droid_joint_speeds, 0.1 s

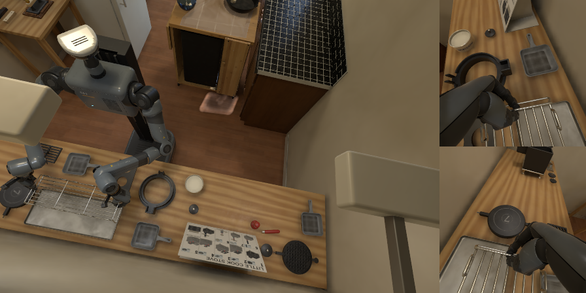R joints 29 50 -34 110 37 -106 152, 584 -286 146, 38 27 -88, -21 -91 -37, 0, tips 17 42 122, 24 52 124, 6 45 63, -14 43 57. L joints 27 23 -26 107 22 -112 150, 585 161 144, 40 -45 -80, 20 -81 55, 0, tips 16 -41 122, 24 -54 125, 6 -45 63, -13 -42 57. Torso joints 695. Base. Camera 630 592 1336, -38 3 -92, -18 98 11

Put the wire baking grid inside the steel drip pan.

[0.34, -0.07, -0.08, -0.74, 0.05, 0.32, -0.35, 1.00, 0.000, 0.000, 0.000, 0.000, 0.000, 0.000, 0.000, 0.000, 0.000, 0.000, 0.000, 0.000, 0.49, -0.21, -0.14, -0.76, 0.04, 0.25, 0.03, 1.00, 0.000, 0.000, 0.000, 0.000, 0.000, 0.000, 0.000, 0.000, 0.000, 0.000, 0.000, 0.000, -0.010, 0.000, 0.000, 0.00]
